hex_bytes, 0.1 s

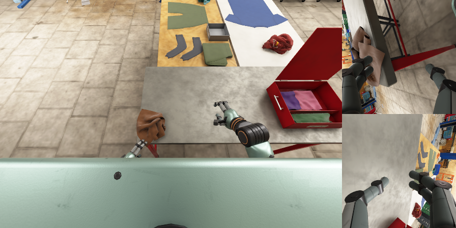R 240 566 307, -16 64 75, -14 -77 63, 40, tips 0 -29 145, 12 28 147, -12 28 146. L -183 798 159, 42 63 65, -34 78 -53, 106, tips 0 63 146, 12 -60 147, -12 -61 147. Base. Head 0 63. Camera 1638, 0 89 45, 100 0 0

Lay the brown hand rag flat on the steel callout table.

800800800800800800AEC8008008008008008008008008008047ED81381C7D97E13858007F38008008167FF8008157FF800800800800800
